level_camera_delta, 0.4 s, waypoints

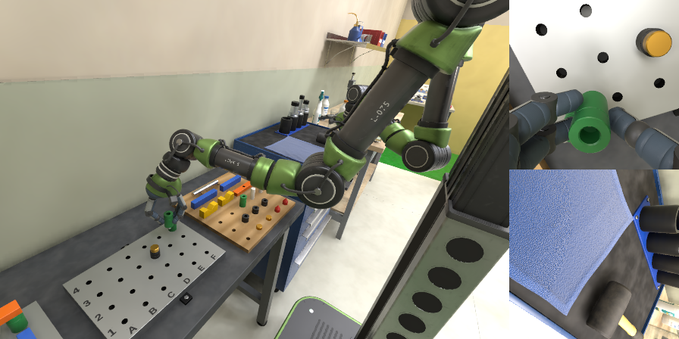R 383 345 1097, -33 67 67, -29 -74 60, 126, tips 0 -75 146, 12 74 147, -12 74 147. L -199 487 558, 2 100 2, -87 3 -49, 17, tips 0 17 145, 12 -17 147, -12 -17 146. Base. Camera 1439, 5 47 88, 99 -11 0

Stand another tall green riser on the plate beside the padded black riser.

R500500500t500500500i500500500m500500500 L441518456500489499485t500491496i500509497m500508497 B500500500
